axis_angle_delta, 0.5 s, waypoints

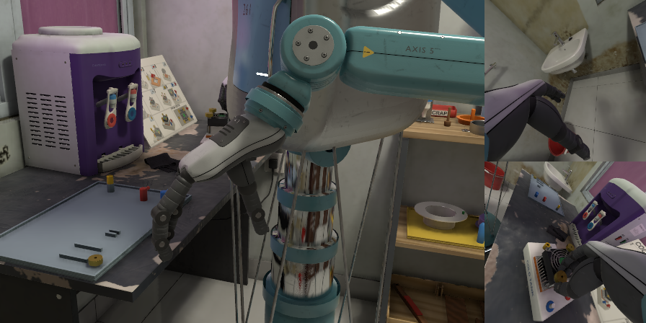R -118 -638 842, 0 0 -100, 99 15 0, 19, tips 13 29 124, 24 64 125, 7 63 125. L 350 340 921, 0 0 -100, -100 0 0, 96, tips 15 12 123, 21 -106 124, 4 -106 125. Base. Camera 533 788 1163, -41 -86 -31, -90 43 2

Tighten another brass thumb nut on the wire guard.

right position: 0.0 0.1 -0.1; rotation: 0.00 0.00 -1.00 55.7; gripper: 0.2; thumb: 0.4 1.5 -0.4; index: -0.1 -0.4 -0.2; middle: 0.0 -0.3 -0.2
left position: 0.0 0.0 0.0
base: 0.0 0.0 0.0
